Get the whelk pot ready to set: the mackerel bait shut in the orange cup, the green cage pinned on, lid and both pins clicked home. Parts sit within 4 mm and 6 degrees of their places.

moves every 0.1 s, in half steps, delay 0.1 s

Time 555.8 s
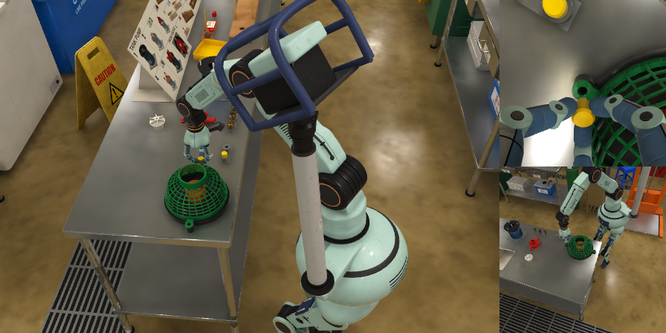C546 R447819566500600500488500401015t500485646i513508646m486508646e498699523

R502514500
R500514500
R500510500
R500508500
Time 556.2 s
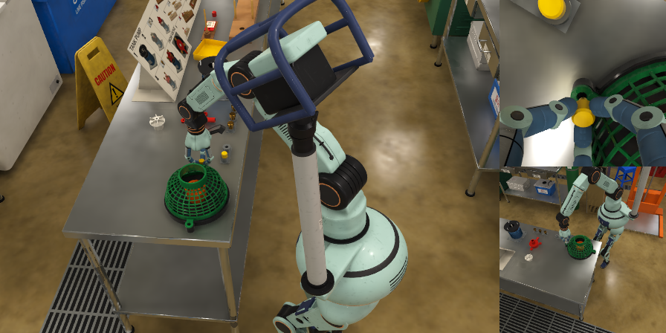C546 R447822566500600500488500401015t500485646i513508646m486508646e497701524

R500510500
R500512500
R500512500
R500512500
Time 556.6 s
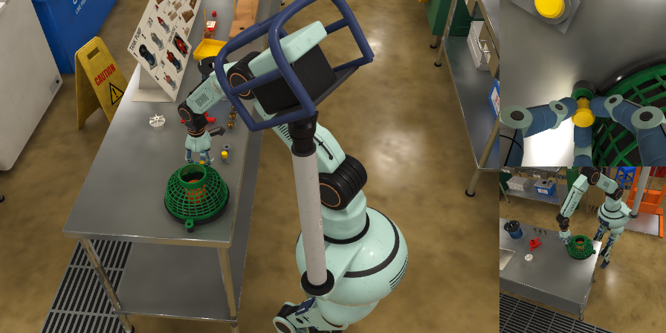C546 R447824566500600500488500401015t500485646i513508646m486508646e496702525

R500512500
R500510500
R500508500
R500510500
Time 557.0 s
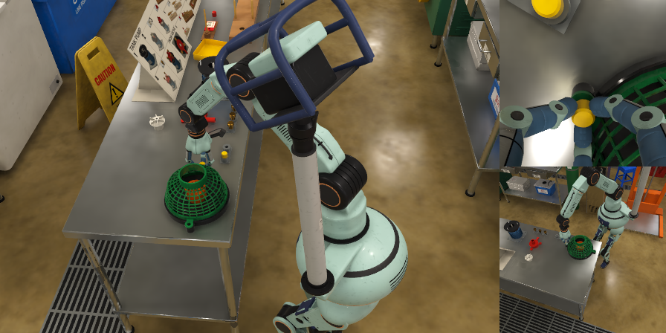C546 R447826566500600500488500401015t500485646i513508646m486508646e496703525

R500512500
R498512500
R498512500
R500512500t500517490i478487485m522487486
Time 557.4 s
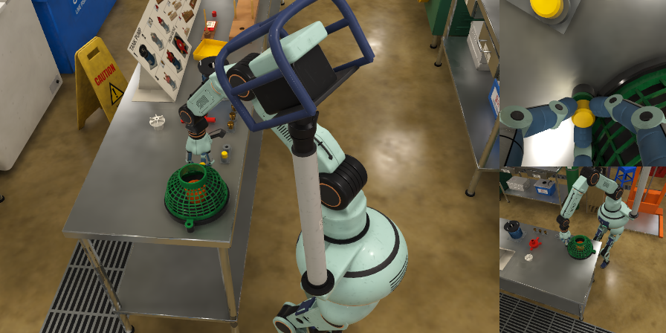C546 R447827566500600500488500401015t500485646i513508646m486508646e495703525

R500514500
Rt500518490
R500510500t500519490i476486484m523487485
Rt500520489i475486483m524486483
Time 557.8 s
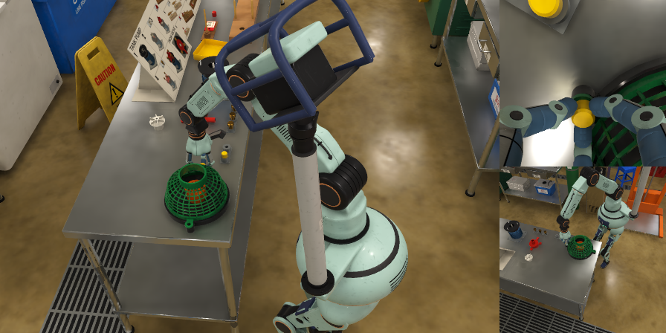C546 R447828566500600500488500401015t500485646i513508646m486508646e495704526

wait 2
R500504500
R500498500
R498496500
hold
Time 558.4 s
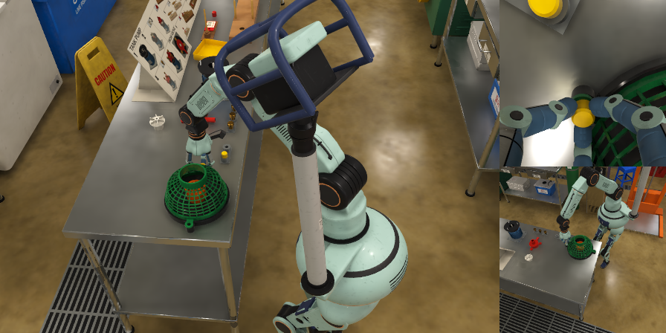C546 R447828566500600500488500401015t500485646i513508646m486508646e495704526

R500496500
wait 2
R500498500t500510495i487492493m513493493
Rt500499500i499500500m501500500
Rt500498500i502501500m498501500
Rt500496500i503502500m497502500
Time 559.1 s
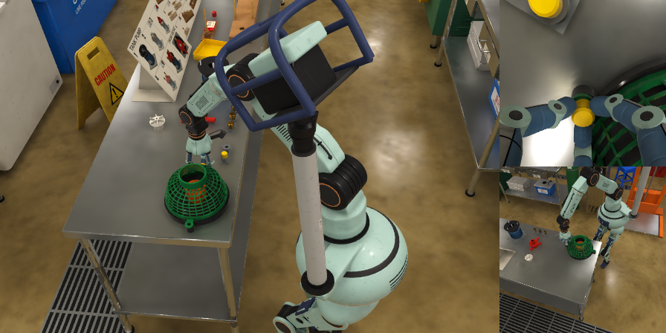C546 R447827566500600500488500401018t500484646i515508647m485509646e495704526

Rt500491500i508505500m492505500
R500498500t500490500i509505500m492505500
R500486500t500493500i506503500m495503500
R500474500500502498500
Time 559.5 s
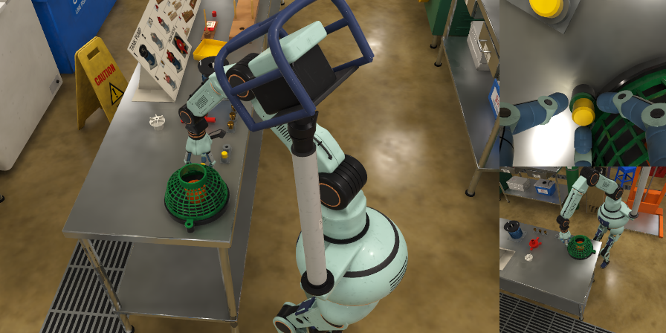C546 R447827566500600500488500401036t500474646i522513647m478513646e495703526

R506464503500508498500
R513462509500518500500
R529472520500528500500
R541486530500538500500
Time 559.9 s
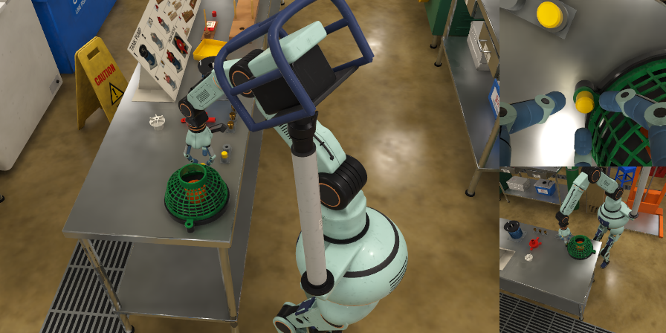C546 R449819567500600501478501402038t500473646i523513647m477514646e498699524

R546496534500542500500
R548500536500544500500
R550500536500542500500
R550498536500538500500
